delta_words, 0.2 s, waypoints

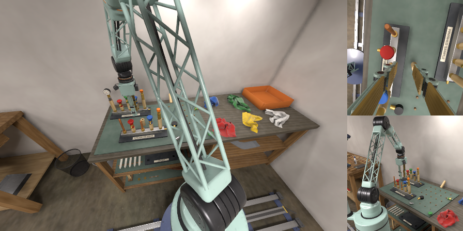R -290 546 672, 0 100 -1, -17 1 99, 46. Base. Head -45 41. Camera 766, 0 66 75, 100 0 0

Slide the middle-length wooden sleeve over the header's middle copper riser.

R right 13 down 39 away 32 tipaway 0 B500500500
